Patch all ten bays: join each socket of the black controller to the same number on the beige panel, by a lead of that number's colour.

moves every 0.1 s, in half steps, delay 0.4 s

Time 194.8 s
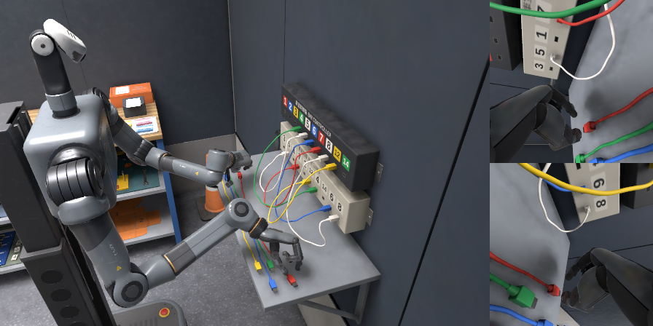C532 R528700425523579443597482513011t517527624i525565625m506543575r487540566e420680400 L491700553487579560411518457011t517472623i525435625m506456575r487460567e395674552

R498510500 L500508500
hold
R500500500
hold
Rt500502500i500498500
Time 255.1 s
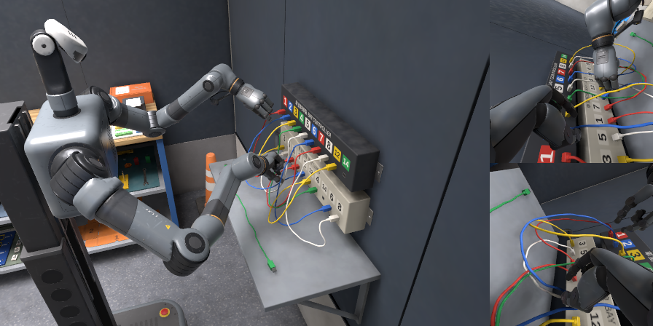C532 R524681512564575515506476597011t517528624i525565625m506544575r487540567e462654401 L515640548559578520442524578010t517472623i525435625m506456575r487460567e406655572

R406506446500550506500 L443552521500454504500e450538464
R427512427500550506500 L443554521500454504500e452534462
R462520410500550506500 L445554523500452504500e456530460
R495528400500550508500 L447554524500452504500e458524458
R519532395500550508500 L449556522500452504500
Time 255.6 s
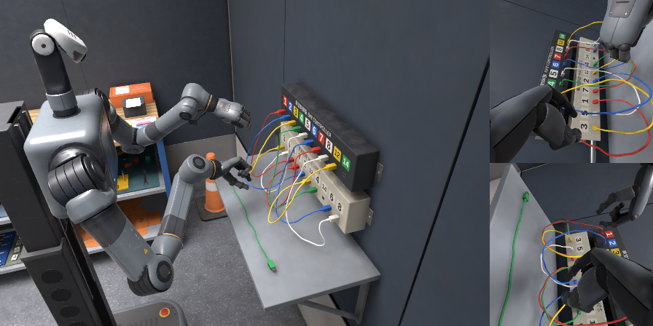C532 R495680502568572490541472587011t517528624i525565625m506544575r487540567e437675402 L495651551550576542418525551010t517472623i525435625m506456575r487460567e385669566

R529532395500550506500 L451558524500452504500
R533532395498550506500 L453560526500454504500
R535532396498550506500 L461564526500454504500
R537532394500550506500e488500491 L471572525500452504500
R543532396500550506500 L487578523500452504500
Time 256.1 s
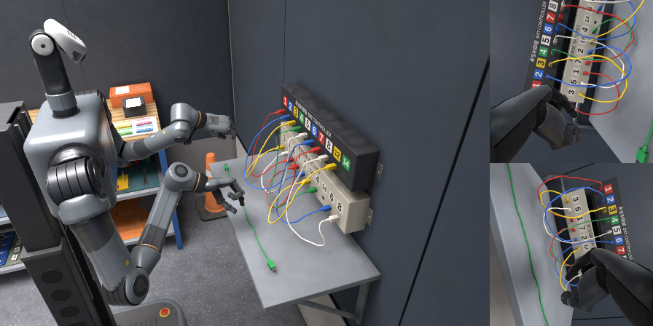C532 R490686475553576463577475559011t517528624i525565625m506544575r487540567e421680398 L479665558525578558403523511010t517472623i525435625m506456575r487460567e372677555

R553536402500548504500 L507580520500454504500
R560536421500544504500 L521576519500460504500
R566530453500534504500 L527568515500468502500
R559520483500522502500 L528554511500478500500
R540512500500512502500 L520536507500488500500
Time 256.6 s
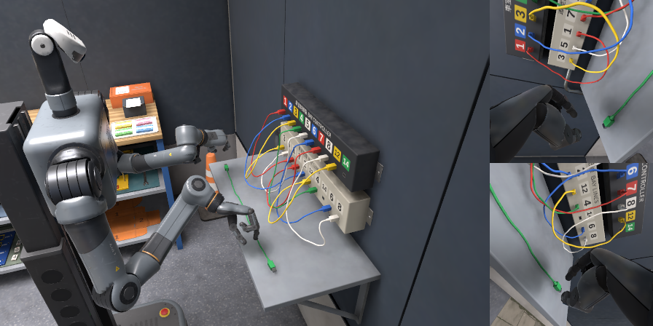C532 R500694447527579444596480518011t517528624i525565625m506544575r487540567e416680396 L471684566496579562407520468010t517472623i525435625m506456575r487460567e368681544

R522506505500506500500 L510518504
R508500504 L504506500
L500500500500500500500
R500500500
L500500500
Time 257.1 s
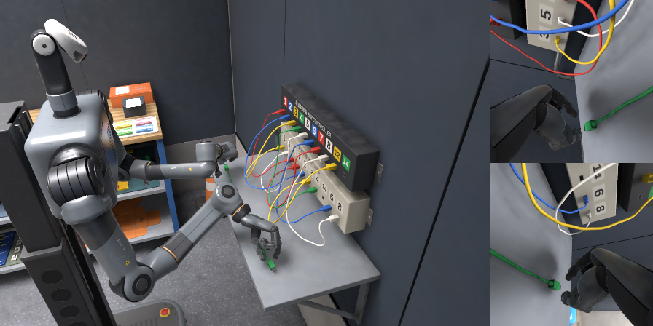C532 R513700438511579440598482495011t517528624i525565625m506544575r487540567e423680403 L477699569481579559417518448010t517472623i525435625m506456575r487460567e378682538

hold
R500500500500498500500
R500510500498488500500 L498510500500506500500e489498512
R500520500496478500500 L498524500498512500500
R500526500498482498500 L498528502498510500500
R500526500 L498528500500504500500
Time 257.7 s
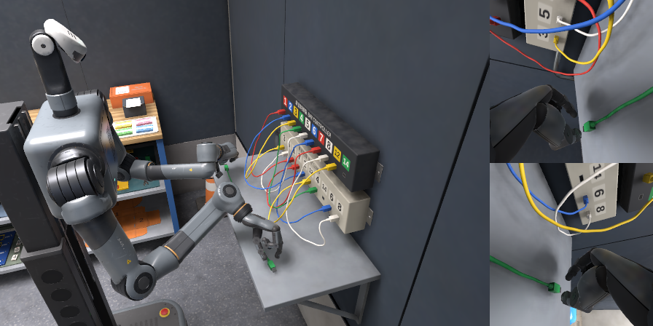C532 R514700439512579440598482495011t517528624i525565625m506544575r487540567e424680404 L477699569481579559417518448010t517472623i525435625m506456575r487460567e379682538

R500520500e500498494 L500522500
R500514500 L500516500
hold
hold
hold
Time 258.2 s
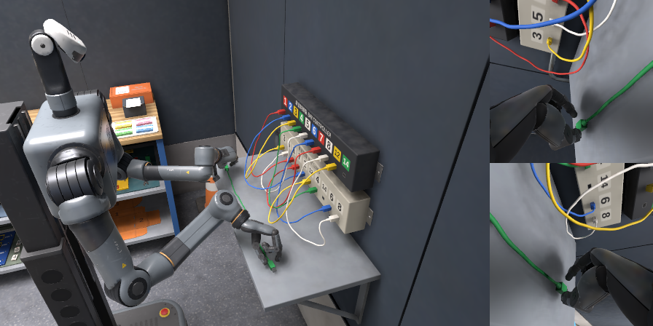C532 R514705439519578440598481507011t517528624i525565625m506544575r487540567e422680399 L476704569484579559414518453010t517472623i525435625m506456575r487460567e375682540

R500500502t500506500i499494500 L500502502t500495500i499504500
R500502504 L498502502
Ri499494500 Li499504500
Rt500501500 Lt500496500i499505500
Rt501506498i499493497r500500499 Lt501500500i500501500
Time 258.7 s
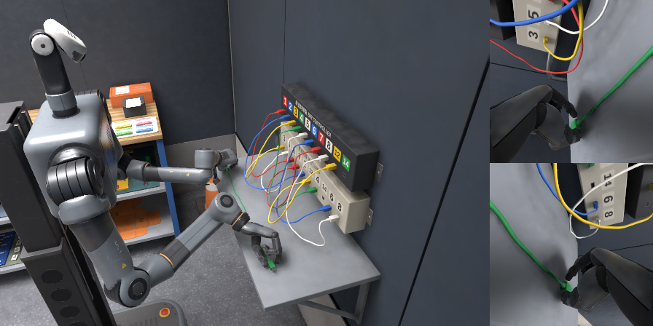C532 R514707439519578440598481507011t517528624i525565625m506544575r487540567e422680398 L476706569484579559414518453010t517472623i525435625m506456575r487460567e375682540

Rt502512496i499488495m500500497r500500497 Lt501494498i500505498m500500499r500500499
Rt502516495i499485494 Lt501489496i499510495m500500497r500500497
R498496500m500500497r500500497 L500496498t501485495i499514494
R494478502m500500497r500500497 L494472494500504500500i499513495m500500497r500500497
R488458503500498500500m500500497r500500497 L487446483500510500500t503487496m500500497r500500497
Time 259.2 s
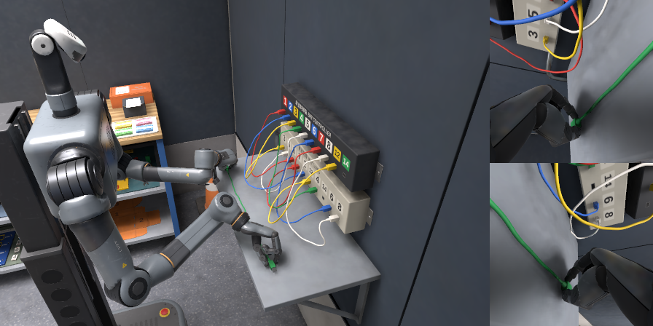C532 R514707439519578440598481507004t516532624i525560625m506544575r487540567e422680399 L476707569484579559414518453004t516468624i525439625m506456575r487460567e375682540

R466448506500492500500m500500497r500500497 L466436458498518500500m500500497r500500497
R446444507500484500500 L453438428498528498500m500500497r500500497
R456440508500474500500t505514495m500500497r500501497 L469452400498536498500e454498500
R482436509502466500500 L495468384498542498500t504488496m500500497r500499497e480498501
R510440510502464500500 L520482379498544498500e500500498
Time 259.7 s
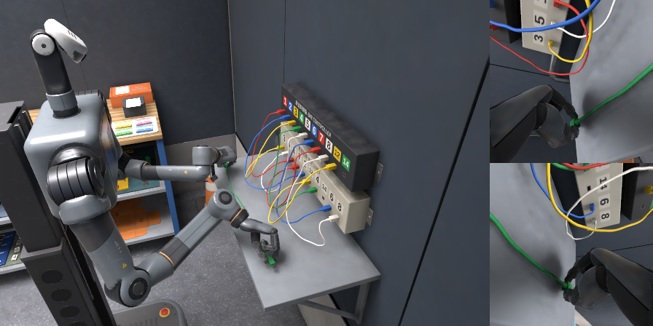C532 R513703440520578441598481507002t515534623i525559625m506544570r487540562e422680399 L475701567486579560412518456001t515466623i525440624m506456571r487460563e373682540

R526444509502464498500t504514496m500500497r500501498 L532486379498544498500m500500497r500499498e514502497
R530444507502462498500 L534486379498544498500
R530444505502462500500 L532484379498546498500m500499498r500499499
R530444505502462500500e530474463 L530482379496546498500
R534446508502462498500e530470461 L532484381496546498500
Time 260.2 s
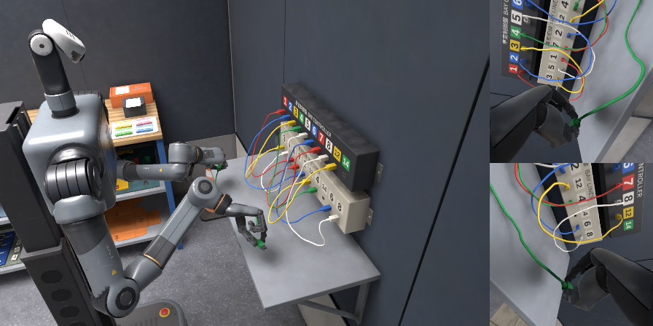C532 R506687442534579448593480531002t516534623i525559625m506544566r487541558e418678390 L471689541509580560403520488001t515466623i525440624m506456566r487459558e364682540

R534446508502464498500e530468465 L534484381496546496500
R534446508502464498500 L534486381496546496500
R534446506504462498500 L534486381498544498500
R532446505504462500500 L535484384498544498500e570492493
R532446505502462500500 L549484390496546498500e593478516
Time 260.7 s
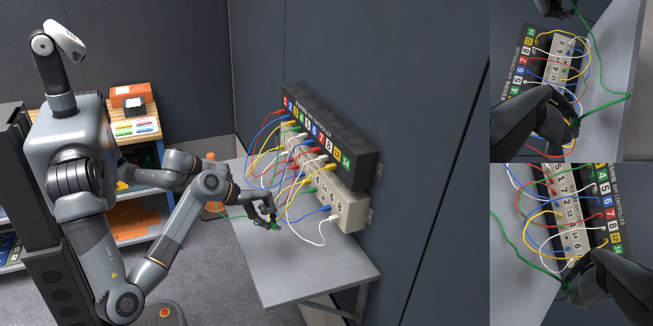C532 R515672445550579465576479562002t516534623i525559625m506544563r487542556e425671380 L480685508534580549407522528002t515466623i525440624m506455564r487458557e373683538

R536448506502464500500 L566486405496544498500e601468517
R540450508502464500500 L593490440496538498500t505488496r500499499e605456521
R540452510504462500500 L613494473496530498500e607444531
R544456510504462498500 L626498508498520500500
R550460510504464498500 L627498528498510500500
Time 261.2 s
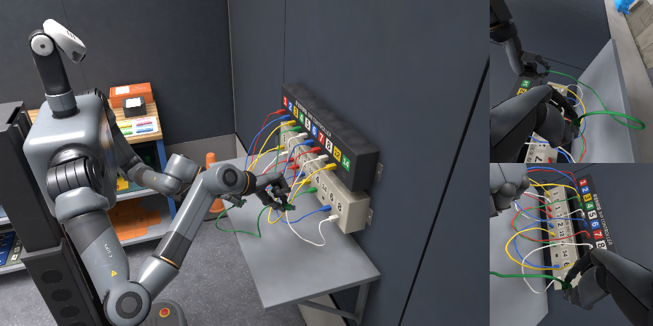C532 R525657447560579485550478584002t516533623i525559625m506544563r487542556e434661372 L491680476553580530427525563002t515466623i525440624m506455564r487458557e391681536

R561464515502466500500 L626500538
R569470517502470500500 L622500538
R567482517502480500500 L605498533e562440501
R555496517502490500500 L583498530t501487496e552442504
R535500514 L557498523e534462498
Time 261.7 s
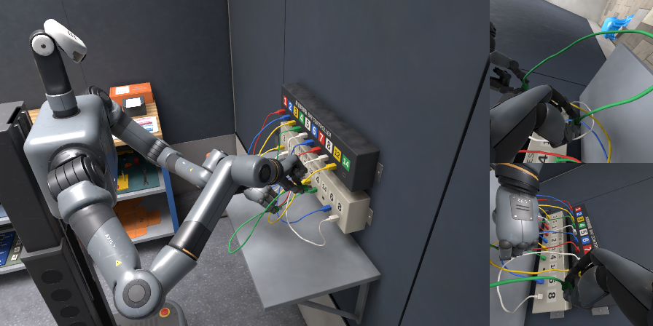C532 R537645450562578508519475595002t516533623i525559625m506544563r487542556e445647368 L520679469559579516444526579002t517466623i525440624m506455564r486457556e417668541

R518500507 L533496514e518480493
R506500502 L516496507e508492496
Le502496500
R500500500
Rt505514496i499485494m500501500r500501500
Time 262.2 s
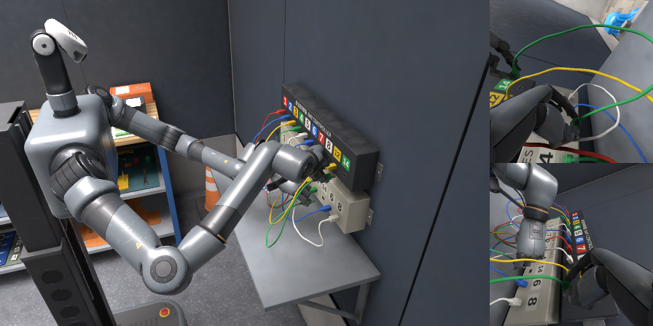C532 R553641455559578519503474597002t516533623i525559625m506544563r487542556e458641376 L545680476559579515444526579002t515466622i525440624m506455564r486457556e431654540

hold
hold
hold
hold
hold
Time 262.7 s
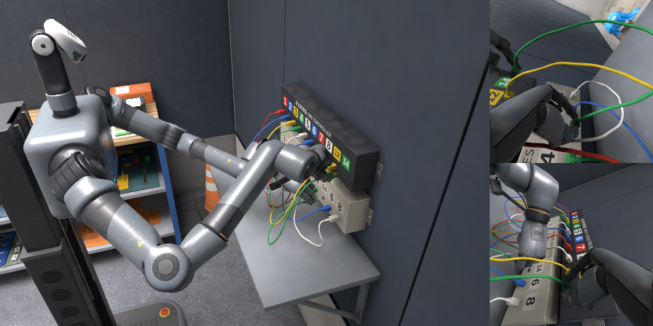C532 R554641455559578519504474597002t516533623i525559625m506544563r486542556e458641377 L547680477559579515444527579001t515466622i525440624m506455564r486457556e432653539

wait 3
R514502503488496499500 L510504506496498498500
R528504507478492501500 L521508513492494498500
R528502509482494501500 L521506513
R518502507 L516502507
R510500502 L510498502
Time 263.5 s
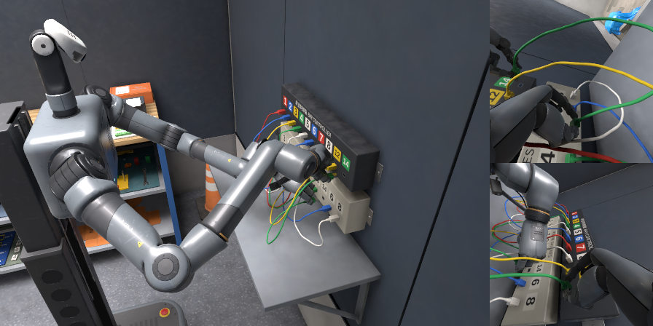C532 R554641455559578518503475597003t516533623i525559625m506545563r486543556e458641377 L547680477559579515444527578001t515466622i525440624m506455564r486457556e432653539

R506498500 L506498500
R504498498 L502500504
R504500496 L502500506
R502500502 L504500500
R502500510 L506500492
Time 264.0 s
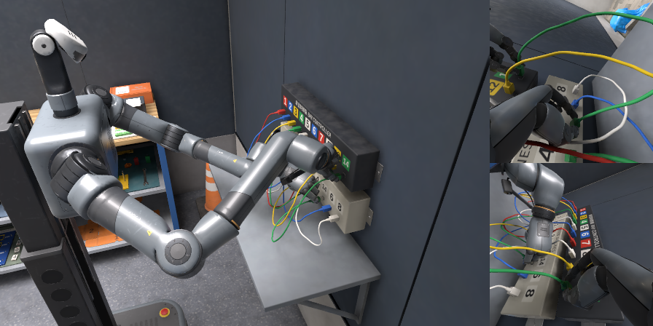C532 R560642456558580512500485599003t517533623i525559625m506545563r486543556e464636382 L551681480560579514442530576001t515466622i525440624m506455564r486457556e433652537

R504500506 L504502494
R506500498 L502500504
L502500506
hold
hold
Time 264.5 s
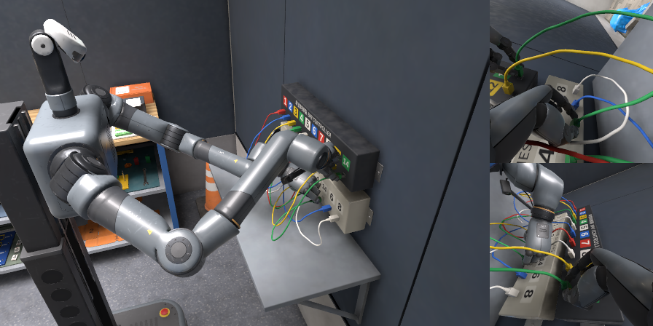C532 R560642457558580512500485599003t517533623i525559625m506545563r486543556e465636383 L552681479560579514442530576001t514466622i525440624m506455564r486457556e434652536

hold
hold
hold
hold
hold
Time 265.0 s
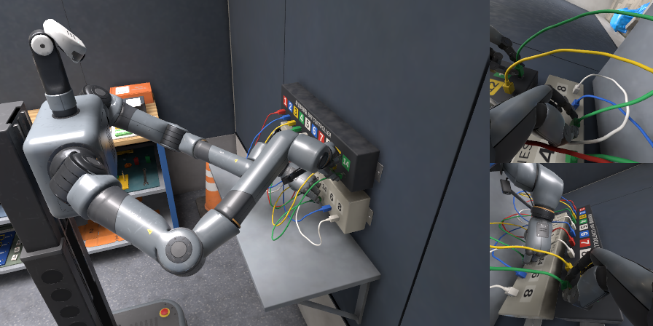C532 R560641457559580512500485599003t517533623i525559625m506545563r486543556e465636383 L552681480560579514443530576001t514466622i525440624m506455564r486457556e434651536

R510504500t503517494i499483493 L508502504t504485495i499515494
R516504501t503521492i498480491 L514504507t504482494i498518493
R518504503i498479491 L518504509t504481493i498519492
R520508503t503521492 L518506509500500500500
R522510503 L518508507
R522508503 L520508507
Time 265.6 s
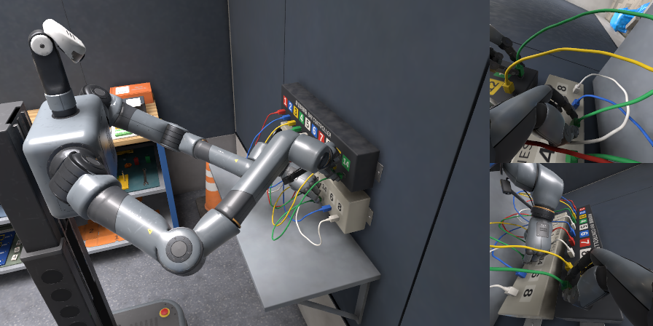C532 R561641457558580512500485599003t517533623i525559625m506545563r486543556e465636384 L553681480560579514443530576001t515466622i525441624m506455564r486457556e434651536

hold
L518508509
hold
hold
R514508501t502516495i499485494 L512506507
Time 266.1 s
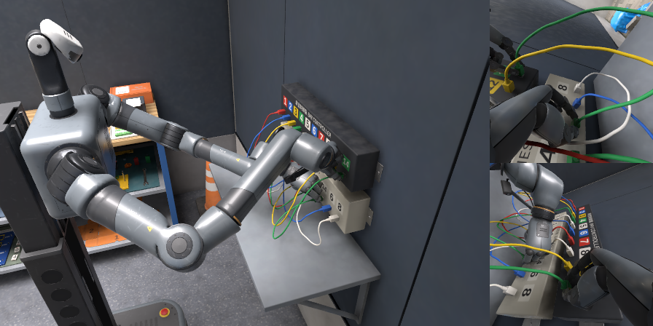C532 R562641457558580512500485599002t517533623i525558625m506545563r486543556e466635385 L554681480560579513443531576001t514466622i525442624m506455564r486457556e435650535

R508506498t501506498i500495498 L506506504t504486496i499512495m500501502r500501503
R504504498t500499500i500501500 L500504502t503498499i500501499m500500506r500501505
R496504498500502500500t500499500i500501500 L494502500500500502500t503507501i501493501m500501510r500503507
R486504495504504508500t500498500i500501500 L488502497501504512500t503508501i501492501m500500509r500501506
R478506493505506518500t500498500i500502500 L482502493503508520500t503508501i501492501r500501505
R478504493505504518500t500495500i500505500m500500502r500499502 L484500491503508520500t501504501i501497501m500500502r500500504
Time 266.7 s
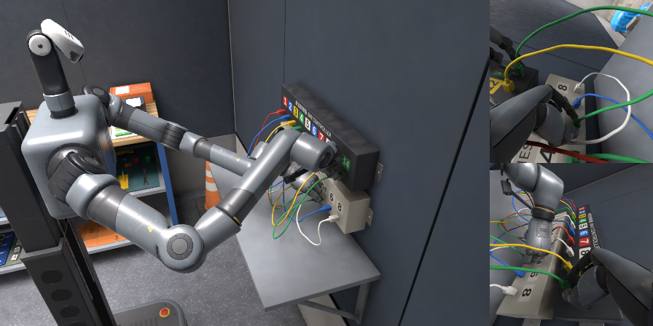C532 R562641457558580512500485599003t517533623i525559625m506545563r486543556e466635385 L554681480560579513443530576001t514466622i525442624m506455564r486457557e435650536

R484502495503502512500i500505500m500499505r500499505 L488500491501506514500t500501500
R492502498502502506500t500497500m500498507r500497506 L494498496500504508500i500501500
Ri500502500m500499507r500498506 L498500500
Rm500500506r500499505
R500500502 L500498502
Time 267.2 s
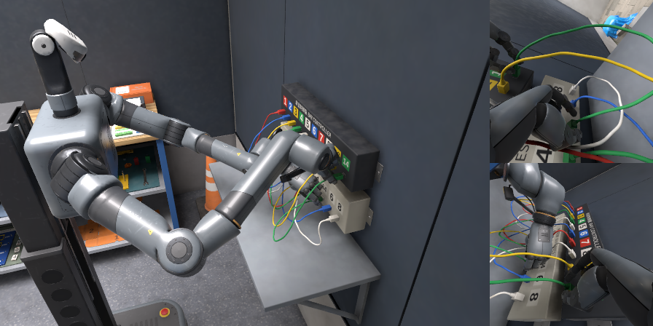C532 R558643456551585513505482598009t517529623i525563625m506545564r486543557e465636383 L550682479551585513443523579014t517475624i525432625m506456575r487459566e437647538

R500500502m500500502r500500502 L500498502
Rm500500501
Rm500500501r500500501
R500498502t500504500i500495500 Lt500496500i500506500
hold
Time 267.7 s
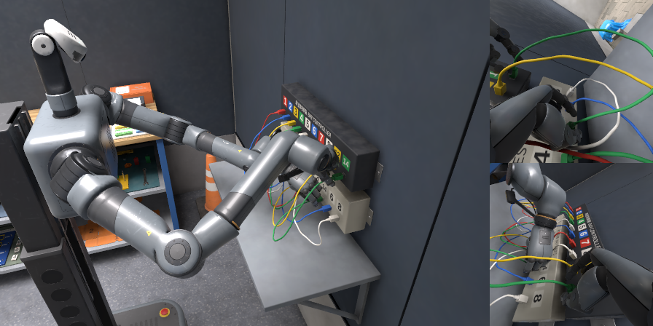C532 R557643456549586513506482598013t517526623i525567625m506544574r487540565e464636382 L550682478549587512444521580013t517474623i525433625m506456575r487459567e437645539

Rt500504500i500495500 Lt500496500i500506500
Rt500504500i500495500 Lt500496500i500506499
Ri500495500 Li500506500
Rt500503500i500495500 Lt500497500i500505500
R502498500t500504500i500494500 L502498502t500496500i500505500
R506496502i500494500 L504496502i500506500
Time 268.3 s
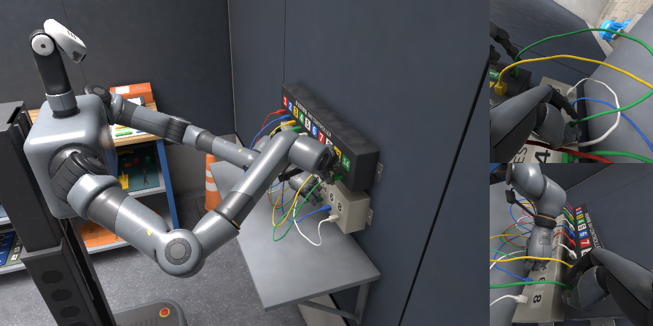C532 R557643456549586513506482598006t517530623i525561625m506544575r487540567e464636383 L550682479549586512444521580005t517470623i525439625m506456575r487459567e437645539

R512496505t500504500i500494499 L510496504t500496500
R518498505t500501500i500497499 L518498507t500497499i500505498
R524502505t501506498i500494497m500500499r500500499 L526502509t500491497i499510496m500500498r500500498
R532504507t501512496i499491496m500500497r500500497 L531506513t501485495i499514494m500500497r500500497
R538506508t501515495i499489495 L535508516t501483495i499514494m500500497
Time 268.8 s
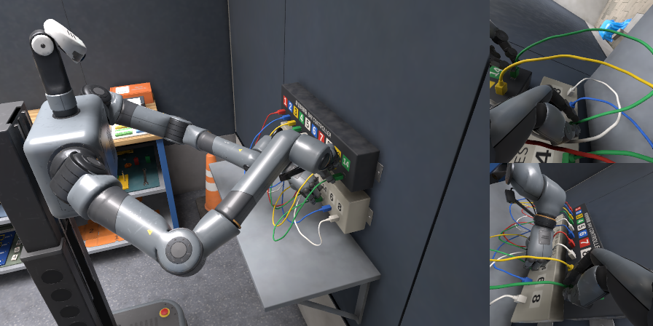C532 R558642456549586513506482598000t517534624i524554626m506544575r487540567e465635383 L550681479549586512444521580000t517466624i524446626m506456575r487459567e438645538

R540508506i499491496m500500497r500500497 L537508518m500500497r500500497
R540510508t501514496i499489495m500500497r500500497 L533510518m500500497r500500497
R536510506m500500497r500500497 L533510520502498500500m500500497r500500497
R538512506 L533512520
R538514506m500500497r500500497 L533514520m500500497r500500497
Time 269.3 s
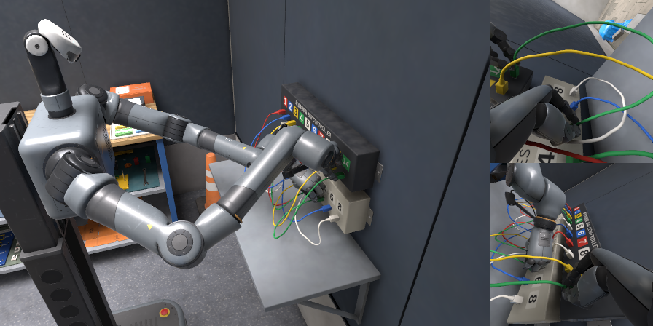C532 R560641457548587513506482598000t517534624i524551624m506544572r487540564e467634387 L553681478549587511444521580000t517468624i524452624m506456572r487459564e440642535

hold
R538512506 L533512522
R526510501m500500497r500501498 L521508517m500500497r500499498
R502506496 L500506510
R490506494 L490504506
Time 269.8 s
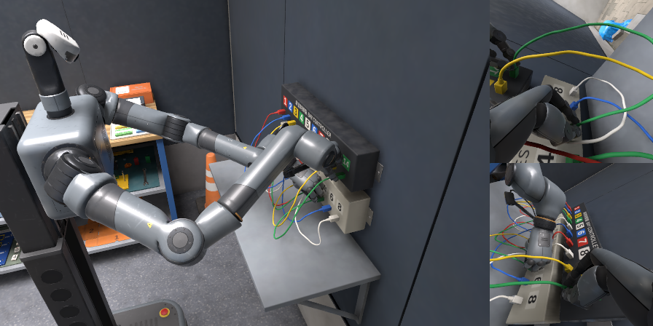C532 R560642458548587513506482598000t517533624i524550624m506544568r487540560e468634388 L553681478548587511444521580000t517468624i524452624m506456568r487459560e441641534

R492504496m500501498r500501499 L492502504m500499498r500499499
Lm500499499
R496502498 L498504502t502492498i499508497m500499500
R498502498t502509497i499492497m500500501r500501500 Lt502495499i500507498m500500503r500500502
R500502496t502506498i499495498m500500502r500500502 L500504502m500501504r500501503
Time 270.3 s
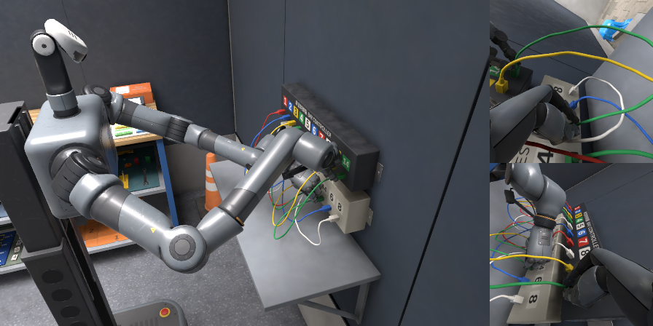C532 R559642457549586513506482598000t516534624i524551624m506544564r487541557e466635385 L552681479549587512444521580000t516465624i524449625m506456564r487458557e439644538

Rm500499504r500500503
Rr500499503 L500504500t502494499i499509497m500500502r500501502
Rt502504499m500500503 Lm500500501
R500502500t502501500i500497499m500500503r500499502 L500504502t502497499i500504498m500500502r500500502
Rt502495501i501505500m500500505r500499505 Lt502504500i501494500m500500505r500501504
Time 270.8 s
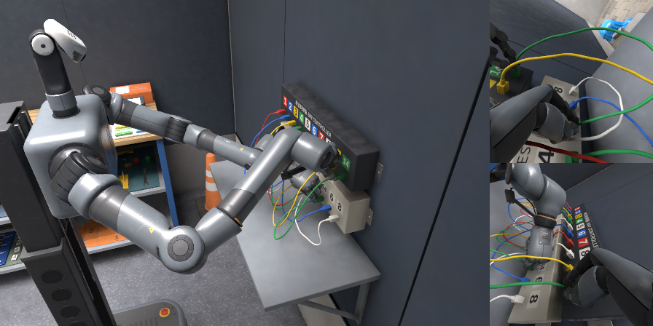C532 R559642457549586513506482598000t515537623i524552625m506545565r487542558e466635384 L551681479549586512443521580000t516462623i524449625m506456567r487458559e438644538

Rt501491501i501512500m500500506r500500506 Lt501510500i501487500m500500506r500501505
R500502500t501491501i501512500m500500505r500499505 Lt501511500i501486500m500500505r500501505
R500500502 L500502502t501509500
Lt500503500i500496500
hold
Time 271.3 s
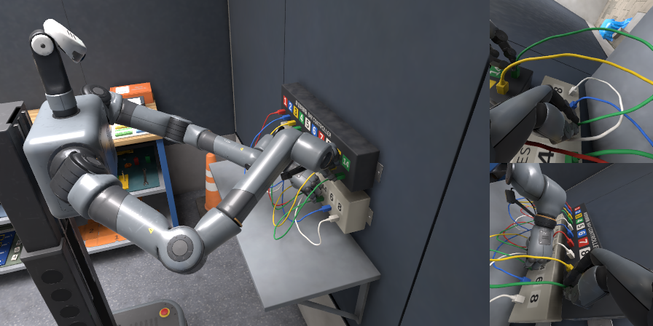C532 R559642456549586513506482598000t516535623i524555625m506544571r487541563e465635384 L551681479549586512444521580000t516464623i524447625m506456571r487459563e438644537

R496498500 L496498500
R482494495502500496500 L474494493502500494500
R463490488502500490500 L449492484505500486500
R437488479505502480500 L415492474509500472500
R419486470507504472500 L387492467512502463500
